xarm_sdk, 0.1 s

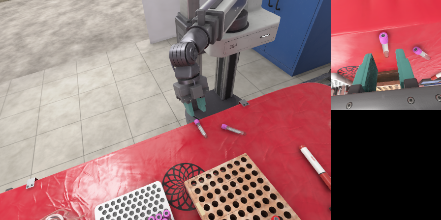R 399 -338 69, 36 3 -93, -7 100 0, 32. Camera 817 -530 561, -67 14 -72, 34 93 -13
arm.set_servo_cartesian([399.5, -338.2, 68.6, 179.8, 21.2, -176.1])
arm.set_gripper_position(291)

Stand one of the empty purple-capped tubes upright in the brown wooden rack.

arm.set_servo_cartesian([399.1, -338.2, 49.9, 179.8, 21.9, -176.1])
